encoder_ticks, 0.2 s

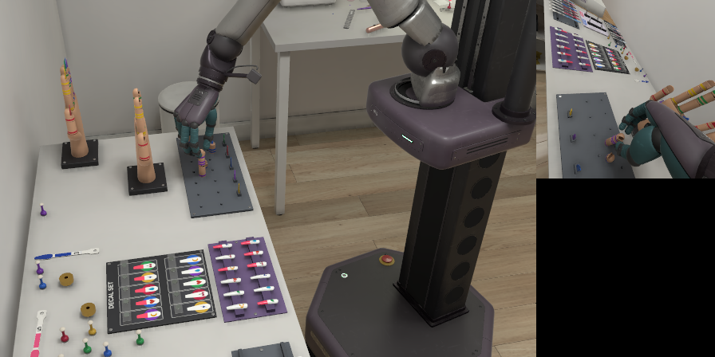R joints 28 41 -9 103 -109 -41 60, 514 -179 841, 0 0 -100, 88 47 0, 20, tips 15 30 124, 23 64 125, 7 64 125, -10 40 67, -21 39 60. Torso joints 653. Base. Camera 922 966 1629, -37 -72 -58, -90 44 1
2362,2520,1948,3219,811,1586,2725,20,15,30,124,23,64,125,7,64,125,-10,40,67,-21,39,60,653,0,0,2048

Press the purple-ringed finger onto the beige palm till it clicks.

2365,2527,1951,3219,819,1590,2714,20,14,29,124,23,64,125,7,64,125,-10,41,67,-21,39,59,653,0,0,2048
